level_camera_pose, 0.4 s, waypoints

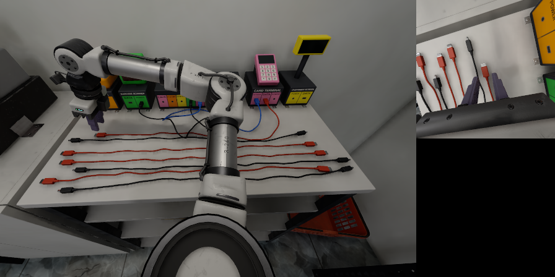R -374 367 391, -29 96 0, -1 0 100, 29. Base. Head 0 49. Camera 427, 0 75 66, 100 0 0
R407592348471596500499500600029 B500500500 E500500

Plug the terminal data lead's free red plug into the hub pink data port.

R405593347471596499497500600029 E500499
